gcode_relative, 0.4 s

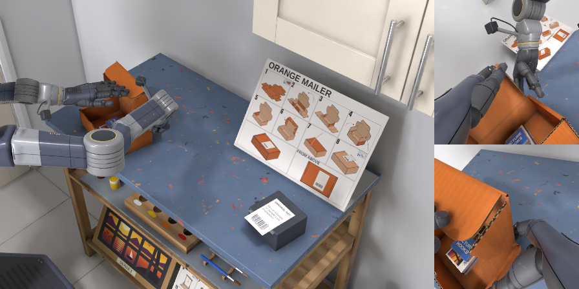R 569 -154 858, -43 52 -74, 90 25 -36, 92, tips 15 -7 125, 24 100 125, 6 100 126, -10 40 66, -21 39 60. L 491 -84 916, 47 -23 -85, -76 39 -52, 26, tips 56 -104 74, 27 -143 97, 4 -147 108, -18 -139 104, -39 -123 85. Base. Camera -169 -1323 2039, 50 54 -68, 74 -67 0

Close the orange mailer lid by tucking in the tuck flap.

T1 G91 G1 X0.0 Y0.0 Z0.0 A0.0 B0.0 C0.0 S91.4
T2 G91 G1 X0.0 Y0.0 Z0.0 A0.0 B0.0 C0.0 S26.9
T2 M100 (middle) -0.7 -4.6 -4.1
T2 M100 (ring) 0.4 0.4 -0.4
